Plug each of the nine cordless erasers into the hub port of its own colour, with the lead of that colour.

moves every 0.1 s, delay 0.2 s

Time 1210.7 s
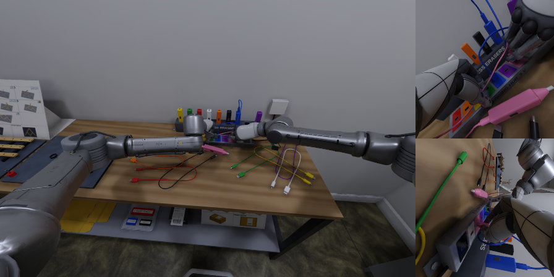C543 R534628393478564573403496475000t520555627i515579636m507549568r489547560e624566302 L501633393505598517468517407000t518457623i519443624m507453580r489457571e408585325 E504542

Rt504529480 Lt501495500
Rt504529480 Lt501495500
Rt504529480 L499499499t500498499i500502499
Rt504529480 Lt501495497i501505497m500500499r500500499
Rt504529480 Lt501493497i501507496m500500496r500500497
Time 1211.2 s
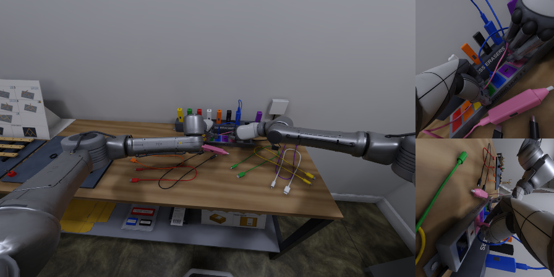C543 R534628393478564573403496475000t520555627i515579636m507549568r489547560e624566302 L501632393505598517468517407000t519456623i520443625m507453580r489457571e408585325 E504542

Rt504529480 L500499500t501493497r500500497
Rt504529480 Li501507497m500500497r500500497
Rt504529480 Lm500500497r500500497
Rt504529480 L499497499m500500497r500500497
Rt504529480 L499493498m500500497r500500497
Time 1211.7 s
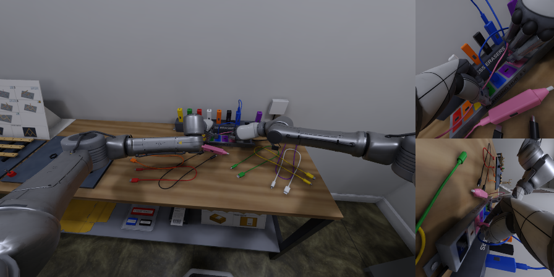C543 R534628393478564573403496475000t520555627i515579636m507549568r489547560e624566302 L501632393505598517468517407000t519455623i520444624m507453575r489457567e408585325 E504542

Rt504529480 L500488498m500500497r500499497
Rt504529480 L501482497m500500497
Rt504529480 L503473496m500499497r500499499
Rt504529480 L507462495r500498499
Rt504529480 L512454496e510473512
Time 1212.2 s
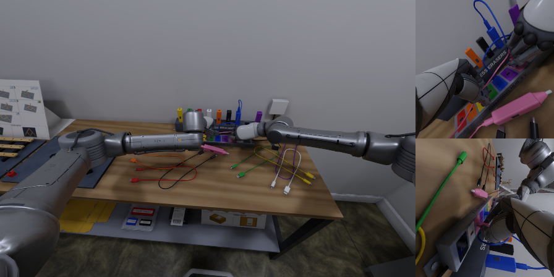C543 R534628393478564573403496475000t520555627i515579636m507549568r489547560e624566302 L502625392506598517468518407000t519455623i519444624m507452571r489456563e408581326 E504542

Rt504529480 L519453498e517471514
Rt504529480 L525455500e523473514
Rt504529480 L531460503e531476514
Rt504529480 L532465505
Rt504529480 L530473505
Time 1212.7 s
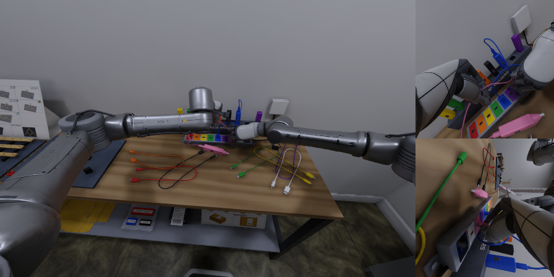C543 R534628393478564573403496475000t520555627i515579636m507549568r489547560e624566302 L512603391505598517468517407000t519455623i519444624m507452570r489454562e416568332 E504542

Rt504529480 L524481504
Rt503529480 L518488504
Rt503529480 L512492503
Rt504529480 L506496501
Rt503529480
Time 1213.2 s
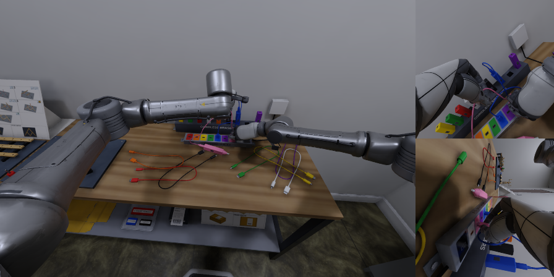C543 R534628393478564573403496475000t520555627i515579636m507549568r489547560e623566302 L524594394505599516468517407000t519455623i520444624m507452570r489454562e428562335 E504542

Rt503529480
Rt504529480
Rt504529480
Rt504529480
Rt503529480 L498499500
Rt503529480 L497499500
Rt503529480
Rt503529480
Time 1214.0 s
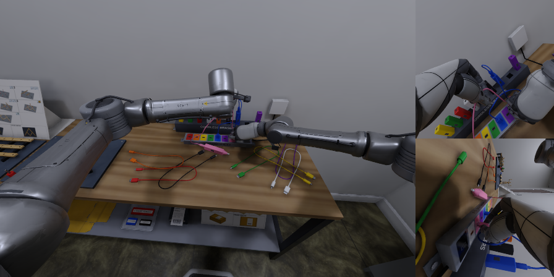C543 R534628393478564573403496475000t520555627i515579636m507549568r489547560e624566302 L524594394505598517468517407000t519455623i520444624m507452570r489454562e429562335 E504542

Rt504529480
R499499499500500500500t504529480
Rt503529480
Rt504529480
Rt504529479
Rt504529479
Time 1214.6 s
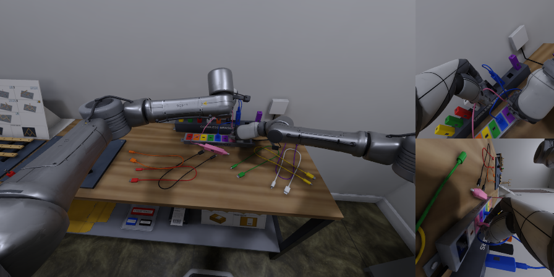C543 R534627393478564573403496474000t520555627i515579636m507549568r489547560e624566301 L524594394505598517468517407000t519455623i520445624m507452570r489454562e428562335 E504542

R498499498t504529480
Rt504529480
Rt504529479
Rt504529479
Rt503529480i513439468
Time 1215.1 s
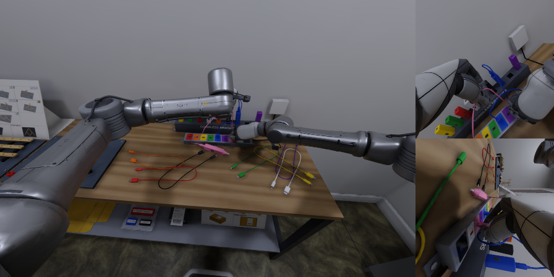C543 R534627393478564573403496474000t520555627i515579636m507549568r489547560e624566301 L524594394505598517468517407000t519455623i520445624m507452570r489454562e428562335 E504542

Rt501520487i510446475m500500502r500499502 L501501498
Rt497496501i505470492m500499506r500499505 L504504497
R500500498t495473506i502494499m500497509r500497509 L504504497
R502501498500501499500t495470505i501502499r500499507
Rt495473504i500506500m500500503r500499505
Rt498488501i500506500m500500502r500499504
Rt500499500i500502500m500501504
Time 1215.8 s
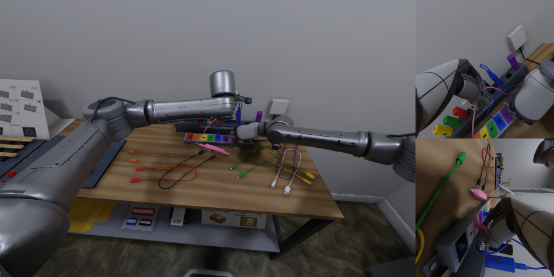C543 R535628393479565573403496475022t514524634i516578635m507546577r489545569e624565301 L526595393505598517468517407000t519455623i520444624m507452570r489454562e430563335 E504542

Lt501493498
Ri500499500
hold
R497497498500503499500e499508499
R494495496500507499500
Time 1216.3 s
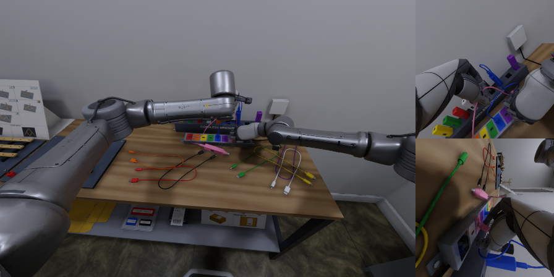C543 R535628393479565573403496475024t514522634i516579635m507547580r489543572e624565301 L526595393505598517468517407000t519455623i519444624m507452570r489454562e430563335 E504542

R491494494501510499500
R491493495503511499500
R493492496503512499500 Lt501493497
R493492497503512499500 Lt501493497
R492492497502512499500 Lt501493497
